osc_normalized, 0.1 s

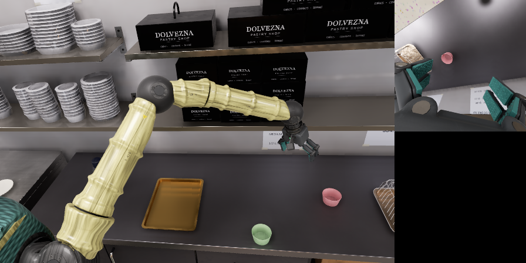R 667 -897 356, 23 -26 -94, 62 78 -6, 112. Camera -302 -681 1110, 82 17 -55, 14 -99 -9

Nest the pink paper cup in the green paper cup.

[0.021, -0.085, -0.120, -0.020, -0.025, -0.055, -1.00]
